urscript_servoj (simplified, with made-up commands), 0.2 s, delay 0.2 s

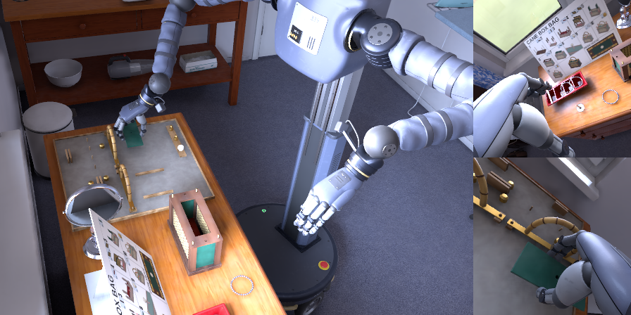R joints 43 59 -91 89 10 -43 99, 488 -387 61, 0 0 -100, 93 -36 0, 52, tips 15 13 124, 24 80 125, 6 80 125, -10 41 57, -22 41 51. L joints 47 94 -57 117 76 -44 20, 461 419 363, 0 0 -100, -99 17 0, 96, tips 15 12 123, 21 -106 124, 4 -106 125, -13 -107 122, -28 -104 102. Torso joints 899. Base. Camera 1156 828 1202, -53 -53 -67, -76 64 9
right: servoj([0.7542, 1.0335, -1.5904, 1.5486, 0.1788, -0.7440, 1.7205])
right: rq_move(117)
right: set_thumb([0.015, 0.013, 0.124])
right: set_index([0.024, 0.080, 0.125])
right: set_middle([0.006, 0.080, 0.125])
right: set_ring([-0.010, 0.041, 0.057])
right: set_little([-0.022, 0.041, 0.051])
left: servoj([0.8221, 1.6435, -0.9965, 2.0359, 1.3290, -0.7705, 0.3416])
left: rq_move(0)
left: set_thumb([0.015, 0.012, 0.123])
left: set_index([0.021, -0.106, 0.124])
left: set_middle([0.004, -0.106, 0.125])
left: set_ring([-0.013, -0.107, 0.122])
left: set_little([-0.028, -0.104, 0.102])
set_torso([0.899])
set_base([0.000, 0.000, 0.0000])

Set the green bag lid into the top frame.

right: servoj([0.8521, 0.9923, -1.5840, 1.7605, 0.2665, -1.0073, 1.6770])
right: rq_move(157)
right: set_thumb([0.016, 0.024, 0.123])
right: set_index([0.023, 0.074, 0.124])
right: set_middle([0.006, 0.075, 0.124])
right: set_ring([-0.010, 0.043, 0.056])
right: set_little([-0.021, 0.042, 0.051])
left: servoj([0.8226, 1.6437, -0.9959, 2.0358, 1.3297, -0.7714, 0.3413])
